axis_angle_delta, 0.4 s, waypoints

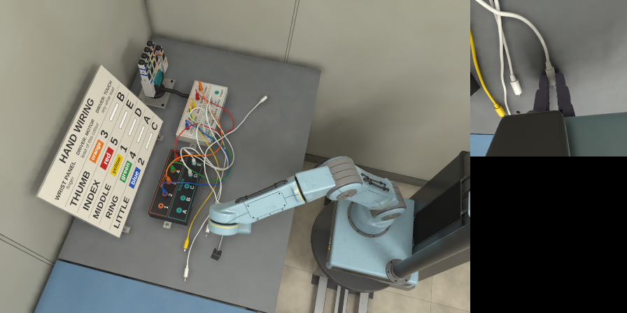R 563 238 16, 3 -15 -99, -98 -17 0, 10. Base. Camera 468 594 1296, 9 -43 -90, -97 -23 1

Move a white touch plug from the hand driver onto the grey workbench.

position: 0.1 0.0 0.0; rotation: 0.32 -0.20 0.93 0.1; gripper: 2.6
